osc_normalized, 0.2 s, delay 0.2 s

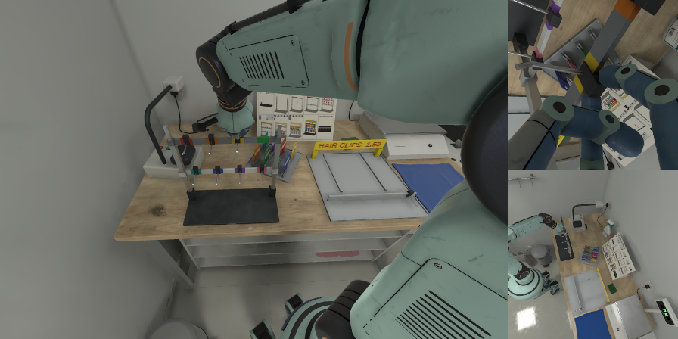R 456 -27 316, 41 -22 -89, 76 -45 47, 24, tips 0 29 102, 14 6 148, -14 6 148. Base. Camera 43 168 626, 60 -37 -71, -52 -85 0

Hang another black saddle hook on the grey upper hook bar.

[0.000, 0.000, 0.000, 0.000, 0.000, 0.000, 0.60, 0.000, 0.000, 0.000, 0.050, 0.019, 0.012, -0.052, 0.019, 0.012, 0.000, 0.000, 0.000]
